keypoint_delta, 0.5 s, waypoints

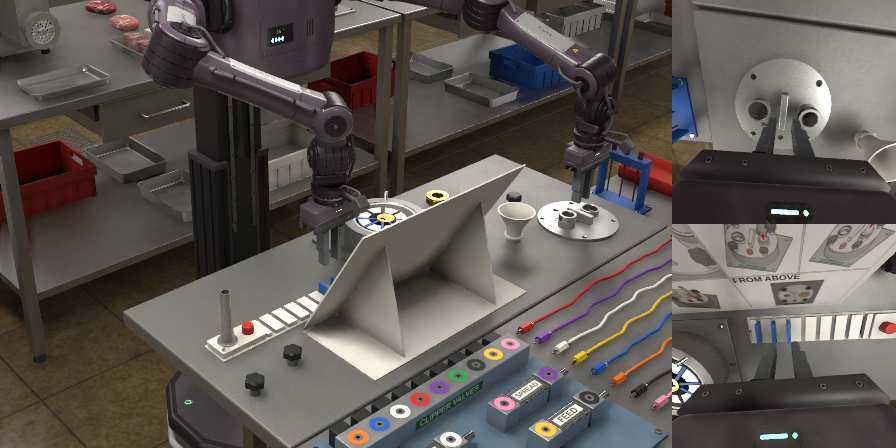R 1 914 1525, 1 100 0, -72 1 -70, 21. L 553 943 1845, 0 100 0, -73 0 -69, 21. Base. Camera 1013, 1 49 87, 100 -1 0

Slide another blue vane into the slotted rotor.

R495531493499501499499501499 L501501501 B500500500
